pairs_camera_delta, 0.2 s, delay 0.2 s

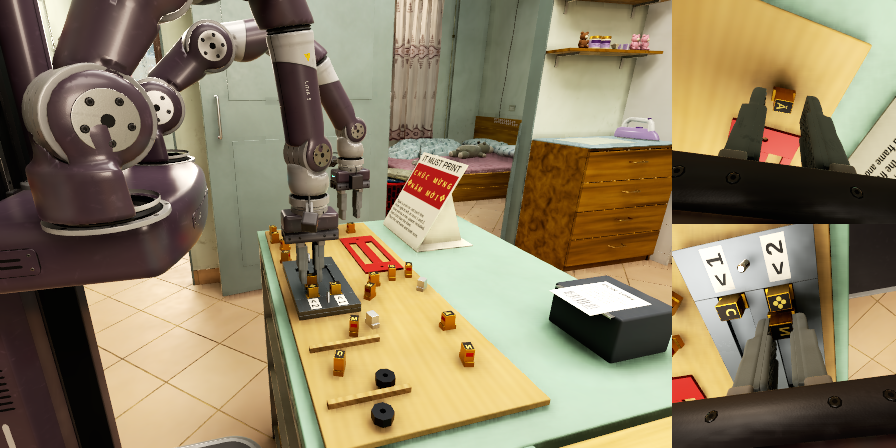R -47 93 706, 0 95 32, -97 8 -25, 17. L 37 -28 1043, -1 95 32, 92 -12 38, 32. Base. Camera 375, 0 -95 -32

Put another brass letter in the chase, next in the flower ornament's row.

R: position x=+0 y=+5 z=-1 rotation rx=-0.1 ry=-0.5 rz=-0.1 grip=-17 | L: position x=+1 y=+13 z=+3 rotation rx=-0.1 ry=+1.3 rz=+0.5 | base forward=+0 left=+0 turn_left=+0.0
